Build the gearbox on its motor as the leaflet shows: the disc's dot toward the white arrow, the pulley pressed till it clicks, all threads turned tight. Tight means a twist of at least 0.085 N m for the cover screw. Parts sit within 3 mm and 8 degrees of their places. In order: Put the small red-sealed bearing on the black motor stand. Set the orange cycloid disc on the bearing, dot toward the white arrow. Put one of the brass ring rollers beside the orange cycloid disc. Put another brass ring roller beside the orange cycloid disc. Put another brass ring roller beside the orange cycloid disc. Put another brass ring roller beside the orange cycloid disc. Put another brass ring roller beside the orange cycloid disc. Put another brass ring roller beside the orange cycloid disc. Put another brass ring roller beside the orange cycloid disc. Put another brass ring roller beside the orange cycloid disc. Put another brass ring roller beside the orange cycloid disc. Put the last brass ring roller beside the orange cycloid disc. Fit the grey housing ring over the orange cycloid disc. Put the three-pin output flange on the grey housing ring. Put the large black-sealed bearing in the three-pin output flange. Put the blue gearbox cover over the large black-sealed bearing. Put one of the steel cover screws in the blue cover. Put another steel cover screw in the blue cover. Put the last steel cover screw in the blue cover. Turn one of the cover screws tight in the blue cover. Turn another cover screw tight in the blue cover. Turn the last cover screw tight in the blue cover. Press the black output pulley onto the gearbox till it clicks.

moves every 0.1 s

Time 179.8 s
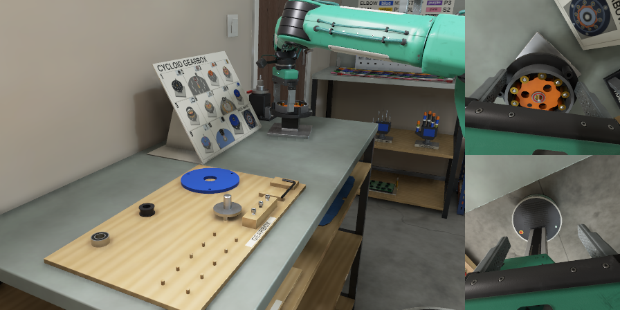C520 R627512557500600500563500578110e699460615 L545579593500600500473500596110e543509500

L497479486
L493486474500499500460
L488492460500499500460e479487466
L485496451500499500460
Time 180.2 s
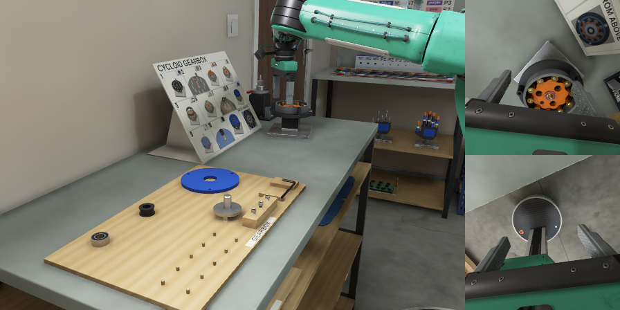C520 R627512557500600500562500578110e699460615 L542572583500600500472500596087e537503490

L485498448500499500460
L485500448500499499460
L485501449500499499480
L485502448
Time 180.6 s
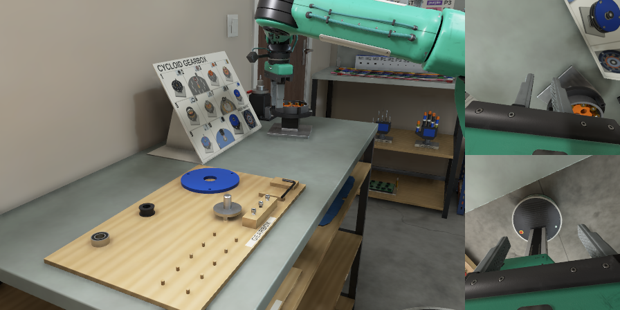C520 R627512556500600500563500578110e699460615 L536572561500600501471499596028e527500469

L485502447499499500500
L485502448e491497454
L486502449
L486502449500499500500
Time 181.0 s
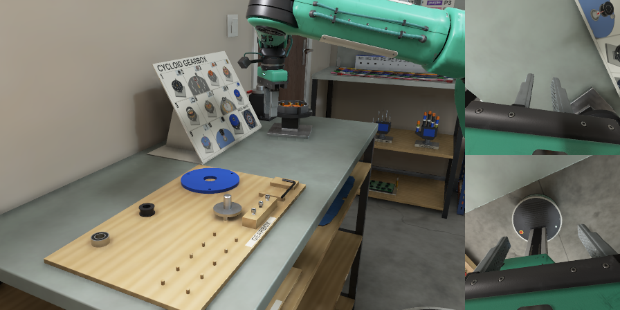C520 R627512556500600500563500578110e699460615 L529573538500600500470499595028e523499447

L486502449
L486502449499499499500
L486503449499499499500
L486503450e505505455
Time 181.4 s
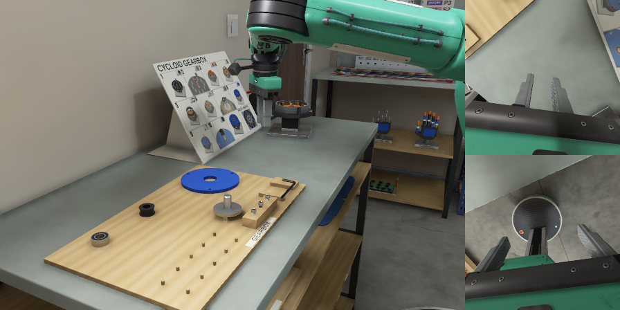C520 R627512556500600500563500578110e699460615 L522575517500600501469499595028e522502424

L486502449499499500500e508504453
L486501450e510507454
L486503449500499500500e513509453
L486503450500499500500
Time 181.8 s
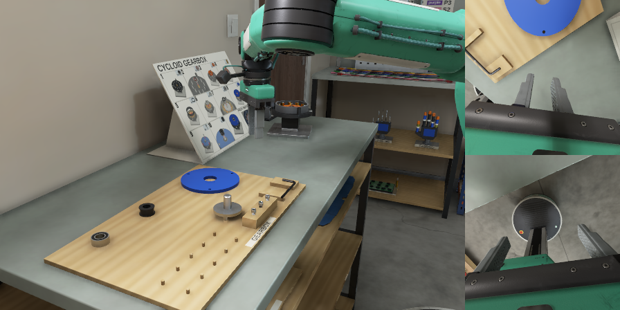C520 R627512556500600500563500578110e699460615 L515576494500600501467499595028e527505403

L486502450499499500500
L486502449499499500500
L486502450
L487502451500499500500
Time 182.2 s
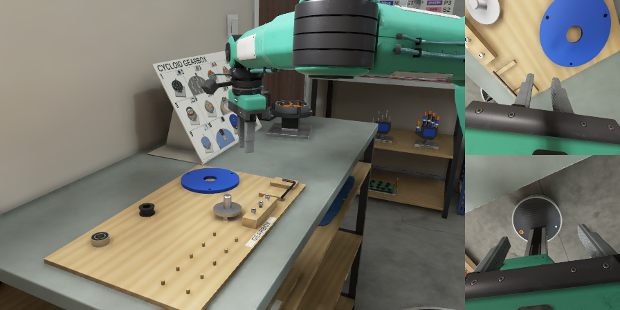C520 R627512556500600500563500578110e699460615 L509577473500600500466500594028e536511384

L487502451
L488503454499499500500
L490503461499498500500
L491503467
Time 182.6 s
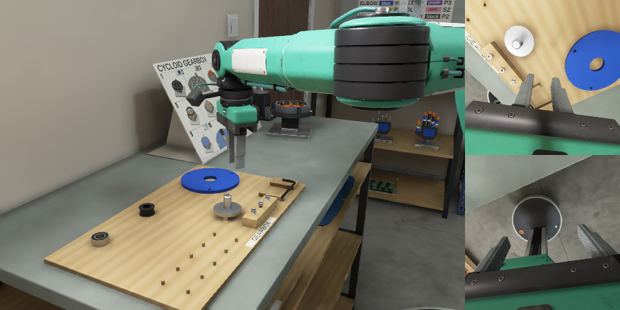C520 R627512556500600500563500578110e699460615 L503579453501600500464500593028e546517370

L492505470
L493508473
L494513477
L496514483
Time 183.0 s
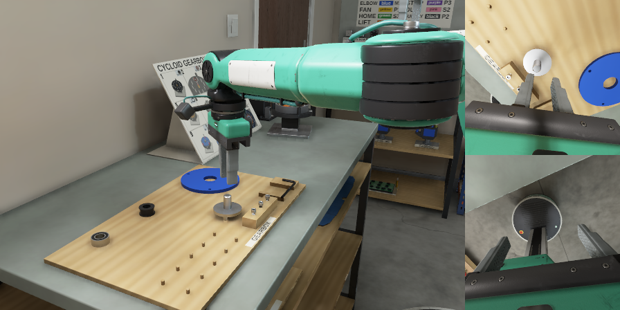C520 R627512556500600500563500578110e699460615 L499583441501600500464500593028e551520364

L499512491
L500507497
L501502500
hold
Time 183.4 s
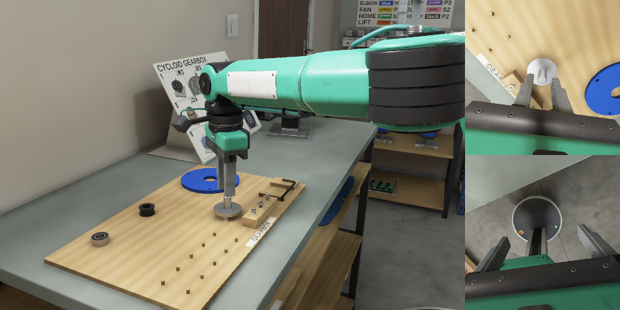C520 R627512556500600500563500578110e699460615 L499587439500600500464500593028e552521363

hold
hold
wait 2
L502498502
hold
